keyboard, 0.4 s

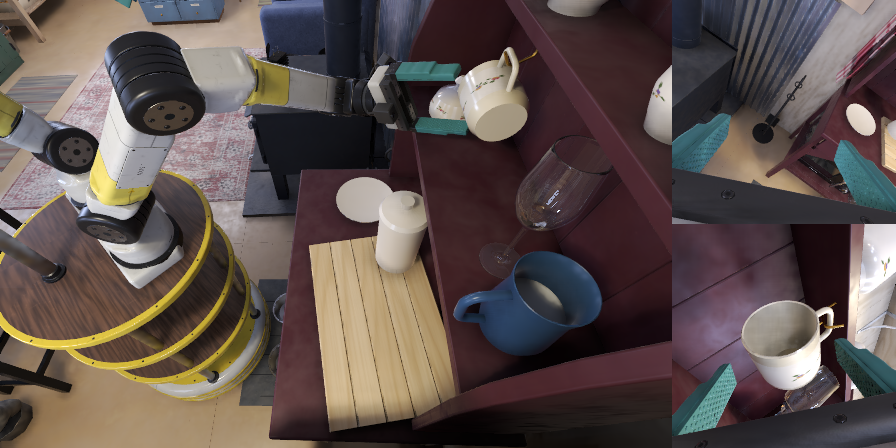R 184 319 462, 75 -32 -58, -42 -91 -4, 104. L -533 323 943, 76 64 11, 32 -22 -92, 110. Camera 751, -3 82 58, 100 3 0

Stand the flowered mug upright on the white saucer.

R> d35 r16 s27 i1
